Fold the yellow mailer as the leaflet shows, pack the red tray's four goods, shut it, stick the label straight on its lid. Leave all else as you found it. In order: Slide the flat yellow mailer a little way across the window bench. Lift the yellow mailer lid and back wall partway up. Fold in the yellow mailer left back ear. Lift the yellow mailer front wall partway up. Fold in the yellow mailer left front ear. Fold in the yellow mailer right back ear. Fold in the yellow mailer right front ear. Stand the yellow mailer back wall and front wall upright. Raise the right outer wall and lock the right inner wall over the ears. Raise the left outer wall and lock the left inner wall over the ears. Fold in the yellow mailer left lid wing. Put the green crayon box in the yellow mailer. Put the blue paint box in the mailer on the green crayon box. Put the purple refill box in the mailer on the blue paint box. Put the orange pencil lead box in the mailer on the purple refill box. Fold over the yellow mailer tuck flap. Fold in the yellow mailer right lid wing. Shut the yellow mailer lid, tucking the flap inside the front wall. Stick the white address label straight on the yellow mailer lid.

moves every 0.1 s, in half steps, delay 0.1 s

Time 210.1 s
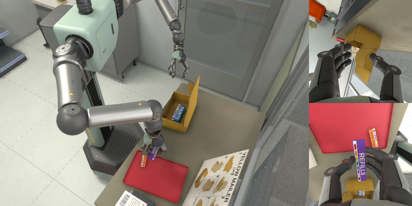C550 R490747384500600500407500537023t500479644i523520646m500519646r477519646e425649357 L525743506497553415598518508045t500532645i523470646m500470646r477470647e489662620

R546490599
R546492597502502500500
R544496599
R542500598e580496553
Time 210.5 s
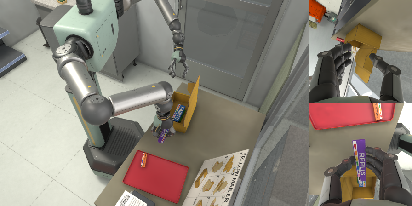C550 R501745405500600500407500538023t500479644i523520646m500519646r477519646e443647364 L525743506497553415598518508045t500532645i523470646m500470646r477470647e489662620

R544502599e585480569
R544502597500502500500e580484572
R544502597e574496575
R544504595502502500500
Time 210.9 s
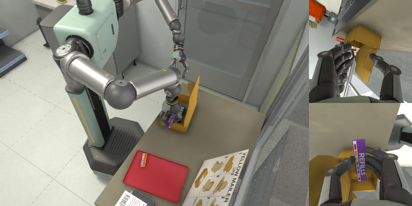C550 R511746427499600500408500539023t500479644i523520646m500519646r477519646e461644378 L525743506497553415598518507045t500532645i523470646m500470646r477470647e489662620

R541506594
R531520575
R523536553
R511552524
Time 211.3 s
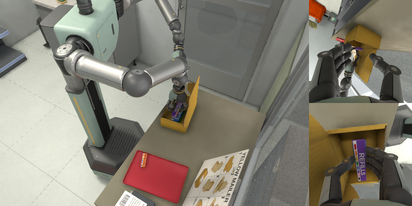C550 R520749445499600500408499539023t500479644i523520646m500519646r477519646e474647394 L526743506497553415598518508045t500532645i523470646m500470646r477470647e489662620

R501562506
R498552498
R497536496
R498516498
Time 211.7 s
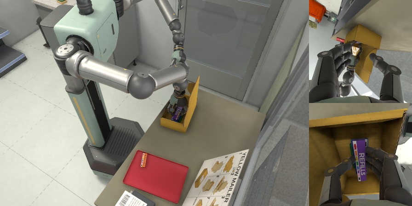C550 R521761447499600500408499539023t500479644i523520646m500519646r477519646e478655399 L526743506497553415598518508045t500532645i523470646m500470646r477470647e489662620

hold
hold
hold
hold
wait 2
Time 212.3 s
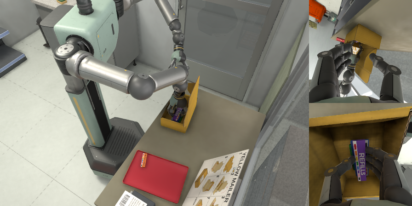C550 R521763447500600500408500539023t500479644i523520646m500519646r477519646e478657399 L526743506497553415598518508045t500532645i523470646m500470646r477470647e489662620

R497498496
hold
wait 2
R496496499t500507498i500496499m500496499r500496499
R496494499t500501500i500499500m500499500r500499500
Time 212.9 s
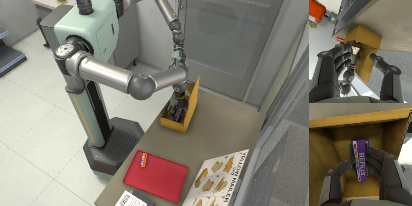C550 R521763447500600500408500539023t500479644i523520646m500519646r477519646e477656399 L525743506497553415598518507045t500532645i523470646m500470646r477470647e489662620

Rt500499500i500501500m500501500r500501500
hold
R498498498t500500499i500501500m500501500r500501500
R498492498t500499500i500501500m500501500r500501500
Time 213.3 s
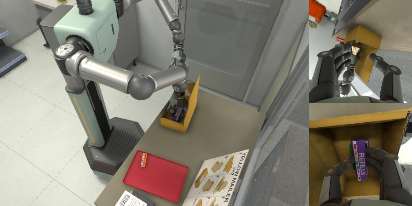C550 R521762447500600500408500539027t500476645i523521647m500521647r477521647e477656398 L525743506497553415598518507045t500532645i523470646m500470646r477470647e489662620

R498470500t500497500i500504500m500504500r500504500
R497446496t500496500
R488438480t500497500m500503500
R476440462500496500500i500502500m500502500r500502500e477460468
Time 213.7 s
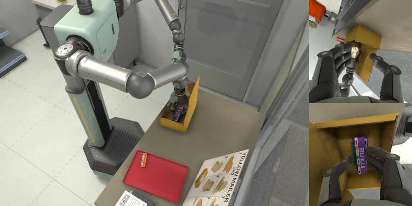C550 R521754446500600500408500539033t500474645i523524647m500524647r477524647e477653397 L526743506497553415598518507045t500532645i523470646m500470646r477470647e489662620

R467456437500492500500e463462450
R459472417500490500500
R453486407500492500500
R455494407500492500500
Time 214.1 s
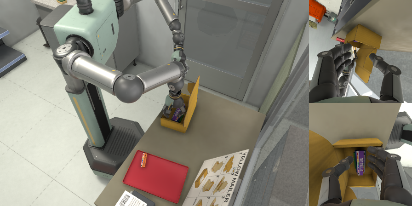C550 R513746432500600500406500534035t500473645i523526647m500526647r477526647e468645385 L525743506497553415598518507045t500532645i523470646m500470646r477470647e489662620

R457498407500490500500
R454500403498490500500
R450500406498490500500e431494449
R449502408500490500500e430494455
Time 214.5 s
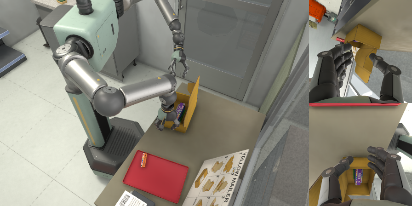C550 R503746411500600500404500527035t500473645i523526647m500526647r477526647e453644371 L525743506497553415598518508045t500532645i523470646m500470646r477470647e489662620

R443510418500490500500
R436518425500492500500
R429526431498492500500
R426530435498490500500
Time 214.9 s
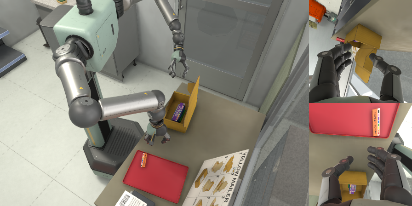C550 R490749393500600501402500520035t500473645i523526647m500526647r477526647e435645361 L525743506497553415598518508045t500532645i523470646m500470646r477470647e489662620

R422532438500490500500
R425530444500492500500
R452518465e449524488
R484504489498498500500
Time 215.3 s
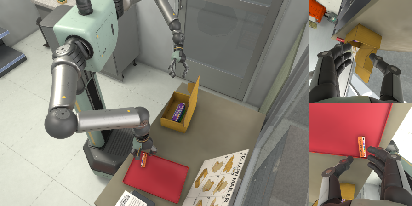C550 R475756381500600501401500514035t500473645i523526647m500526647r477526647e416650354 L525743506497553415598518508045t500532645i523470646m500470646r477470647e489662620

hold
hold
hold
hold
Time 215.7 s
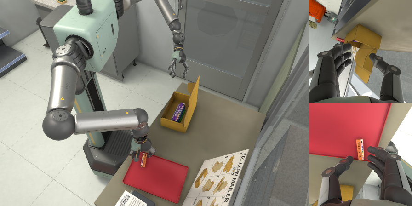C550 R474756380500600500401500513035t500473645i523526647m500526647r477526647e414652354 L526743506497553415598518508045t500532645i523470646m500470646r477470647e489662620

R496498503
hold
hold
hold
R498524500
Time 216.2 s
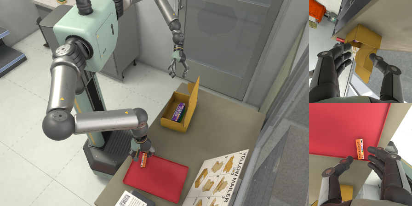C550 R474756381500600500401500513035t500473645i523526647m500526647r477526647e414652354 L525743506497553415598518508045t500532645i523470646m500470646r477470647e489662620

R498550500
R496550499500498500500
R498538498e509524502 Le504500497
R498532500
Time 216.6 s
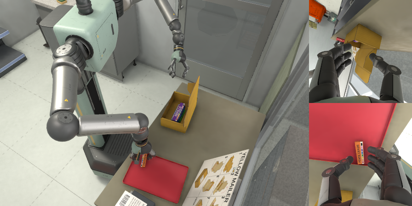C550 R474764380500600500401500513035t500473645i523526647m500526647r477526647e417655354 L525743506497553415598518508045t500532645i523470646m500470646r477470647e489662620

R498526500
R498512500
hold
R498506500
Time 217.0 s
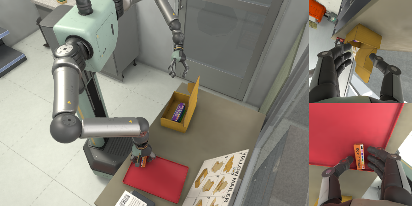C550 R474769380500600500401500512035t500473645i523525646m500525646r477525646e418658354 L525743506497553415598518508045t500532645i523470646m500470646r477470647e489662620

hold
Rt500501500i500499500m500499500r500499500
R498502500t500504500i500496500m500496500r500496500
R498500500
R498498500t500504500i500496500m500496500r500496500
Rt500504500i500496500m500496500r500496500
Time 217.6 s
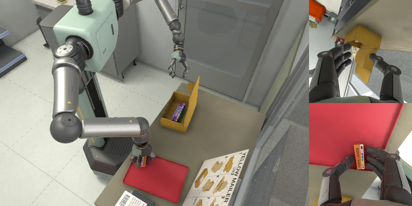C550 R474769381500600500401500512031t500475645i523523646m500523646r477523646e418658354 L525743506497553415598518507045t500532645i523470646m500470646r477470647e489662620

Rt500504500i500496500m500496500r500496500
Rt500504500i500496500m500496500r500496500
Rt500504500i500496500m500496500r500496500
Rt500504500i500496500m500496500r500496500
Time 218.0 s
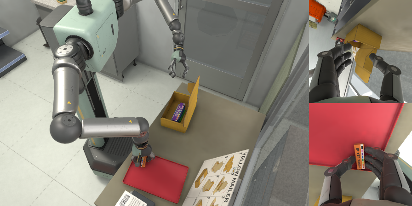C550 R474769381500600500401500512022t500479645i523519646m500519646r477519646e417658354 L525743506497553415598518508045t500532645i523470646m500470646r477470647e489662620

Rt500499500i500495500m500496500r500496500
R498496500t500503499i500499500m500499500r500499500
R498486500t500510497i500497499m500497499r500497499
R498472500t500516494i500495498m500495498r500495498
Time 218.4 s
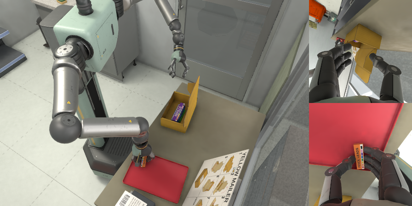C550 R474768380500600500401500512019t500479645i523516647m500516647r477516647e417658354 L525743506497553415598518508045t500532645i523470646m500470646r477470647e489662620

R498456500t500516494i500493497m500493497r500493497
R498448500t500516494i500491497m500491497r500491497
R498466500t500515494
hold
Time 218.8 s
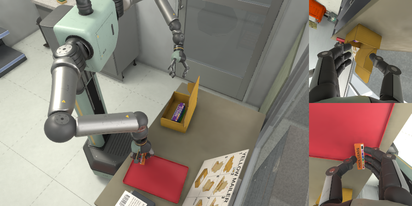C550 R474759380500600500401500512016t500482644i523516647m500516646r477516646e414655354 L525743506497553415598518507045t500532645i523470646m500470646r477470647e489662620

R500498500
hold
hold
hold
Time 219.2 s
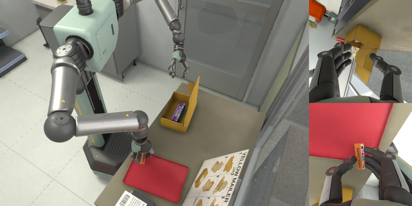C550 R474759380500600500401500512016t500482644i523516647m500516646r477516646e414655354 L526743506497553415598518508045t500532645i523470646m500470646r477470647e489662620

R511476512500516500500
R525454524500532500500
R533450530500538500500
R535458532500538500500
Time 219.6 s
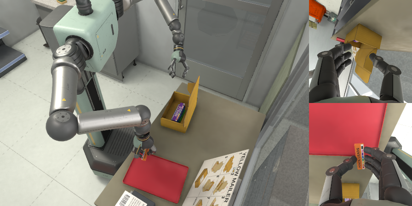C550 R478753383500600500404500527016t500482644i523516647m500516646r477516646e416653354 L525743506497553415598518508045t500532645i523470646m500470646r477470647e489662620

R542468534500538500500
R544478538502538500500
R547486542502538500500e564486522
R548488543500538500500e569478527
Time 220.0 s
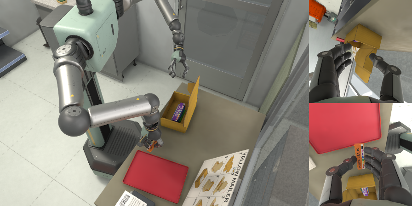C550 R487747391500600500416500554016t500482644i523516647m500516646r477516646e426651357 L525743506497553415598518508045t500532645i523470646m500470646r477470647e489662620

R548490545500538500500e567476529
R542492549500536500500e561490529
R539494551500536500500e557496529
R533498554502538500500e553498530
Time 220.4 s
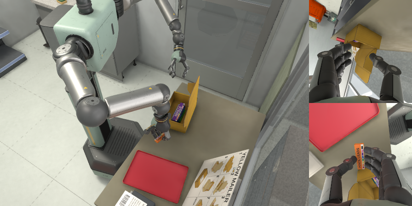C550 R498745401500600500434500575016t500482644i523516647m500516646r477516646e440647363 L526743506497553415598518508045t500532645i523470646m500470646r477470647e489661620

R530500557502538500500e554488536
R526500560500538500500e555488538
R526500560500536500500e550498537
R526500560500538500500
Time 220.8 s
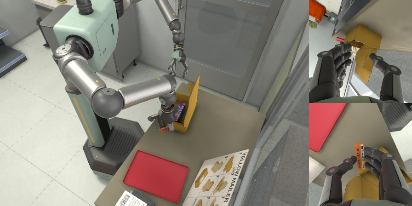C550 R505745414500600500459500591016t500482644i523516647m500516646r477516646e452645370 L525743506497553415598518508045t500532645i523470646m500470646r477470647e489662620

R526500560500538500500
R526500560502538500500
R526500560502538498500e544494546
R526502560500536500500e545488550
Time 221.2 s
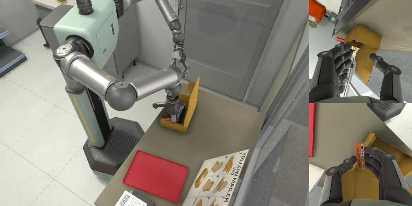C550 R512746427500600500487500599016t500482644i523516647m500516646r477516646e462647378 L526743506497553415598518508045t500532645i523470646m500470646r477470647e489662620

R526500560500536500500e543500551
R526500558500538500500e538510547
R526500558500538500500e537510550
R524502558502536500500e536504556
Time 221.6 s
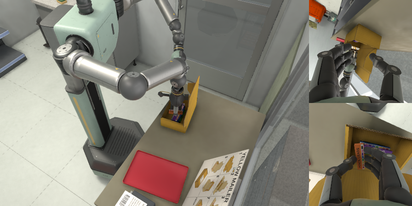C550 R518746441500600500515500599016t500482644i523516647m500516646r477516646e471646390 L526743506497553415598518508045t500532645i523470646m500470646r477470647e489662620

R523508553502534500500e531498553
R519518543500528498500
R511540526500518498500
R502556510
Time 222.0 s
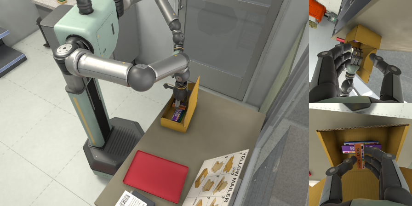C550 R524749452500600500538500593016t500482644i523516647m500516646r477516646e478647401 L526743506497553415598518508045t500532645i523470646m500470646r477470647e489662620

R498550498
R498534498
R498518498
R496506499500500500500
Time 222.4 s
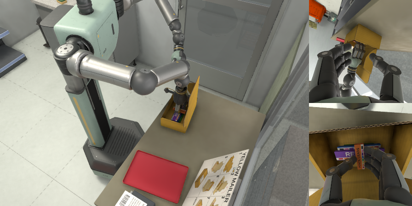C550 R524760452500600500539500592016t500482644i523516647m500516646r477516646e480654403 L526743506497553415598518507045t500532645i523470646m500470646r477470647e489662620

hold
hold
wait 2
Rt500514495i500491497m500491497r500491497
R497498496
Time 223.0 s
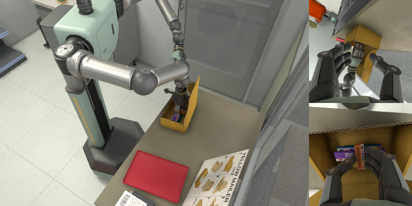C550 R524760452500600500539500592016t500482644i523516647m500516646r477516646e480655403 L526743506497553415598518508045t500532645i523470646m500470646r477470647e489662620

hold
R498498498
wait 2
R498496498t500507498i500495499m500496499r500496499
R498494498t500501500i500499500m500499500r500499500
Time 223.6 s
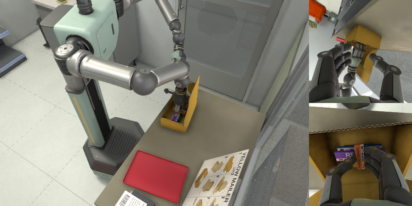C550 R524760452500600500539500592016t500482645i523516647m500516646r477516646e480655403 L526743506497553415598518507045t500532645i523470646m500470646r477470647e489662620

Rt500499500i500501500m500501500r500501500
hold
R498496498t500500499i500501500m500501500r500501500
R498492498t500499500i500501500m500501500r500501500
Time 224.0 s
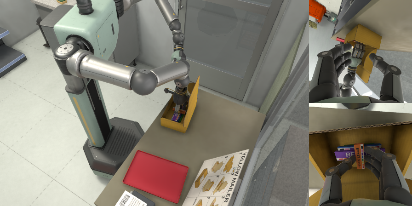C550 R524759452500600500539500592020t500480645i523517647m500517647r477517647e480654403 L525743506497553415598518507045t500532645i523470646m500470646r477470647e489662620

R495470497502502500500t500495500i500505500m500505500r500505500
R493448495504504501500t500493500i500506500m500506500r500506500e491466484
R487444486513508502500t500496500
R479448476523514502500 L495498495502500500500
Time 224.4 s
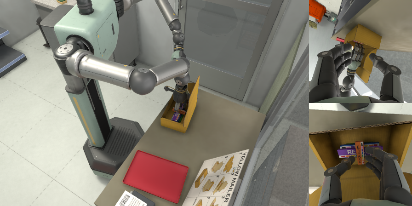C550 R524753451500600502541499591028t500476645i523521647m500521647r477521647e478650401 L526743506497553415598518507045t500532645i523470646m500470646r477470647e489662620

R473452469529518502500 L485498468514506497500
R473456465531518504500 L474500442527512494500
R474460464531518504500 L470500433533512493500
R474462464531520504500 L469500435533512493500
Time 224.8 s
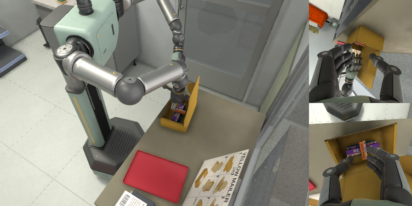C550 R519743446500598521552482584032t500474645i523524647m500524647r477524647e467649383 L523744500494561421599515505045t500532645i523470646m500470646r477470647e494661615

R474462462531520504500 L467500437533512491500
R477464458531520502500 L469500435535512491500e573458396
R480470453531520502500 L468500433535514493500
R483476446531518504500 L468502433533514493500
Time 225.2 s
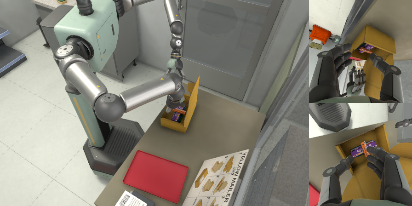C550 R514734439503590543564465569032t500474645i523524647m500524647r477524647e450651368 L516745486492579440600509498045t500532645i523470646m500470646r477470647e509654597

R485478446531518504500 L468504433533512493500
R487474447531520502500 L471502435533512493500
R485474448531520502500 L467502437533514493500
R483476448531520504500 L467502435533514493500e505468340
